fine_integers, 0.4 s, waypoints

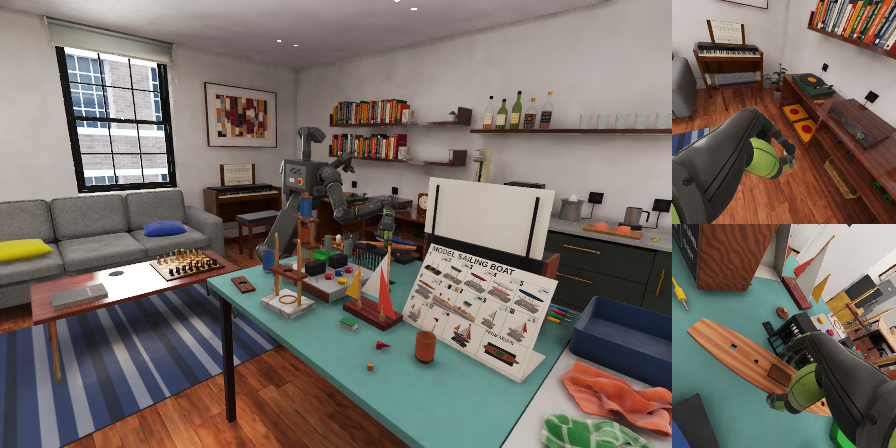R -93 -794 910, -3 1 -100, -88 -48 2, 52, tips 15 10 124, 23 77 125, 6 77 125, -10 43 56, -22 42 50. L 690 131 1167, 70 -11 -71, -18 -98 -2, 4, tips 15 -33 124, 16 -58 125, 6 -45 63, -10 -43 56, -22 -42 51. Base. Camera -1448 -1689 1404, 71 66 -24, 69 -73 3
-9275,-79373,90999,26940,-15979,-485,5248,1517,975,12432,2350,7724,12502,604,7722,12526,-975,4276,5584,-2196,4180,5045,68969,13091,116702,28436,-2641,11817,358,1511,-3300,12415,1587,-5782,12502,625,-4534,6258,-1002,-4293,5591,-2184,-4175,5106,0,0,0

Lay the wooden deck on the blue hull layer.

-6430,-78200,98575,29942,-9194,-484,3804,1626,3222,12151,2260,6625,12339,550,6627,12224,-983,4293,5562,-2164,4182,5042,68993,13089,116687,28433,-2643,11807,0,1659,-4592,12015,1816,-4520,12051,615,-4518,6327,-1039,-4255,5591,-2145,-4175,5106,-6,3,0
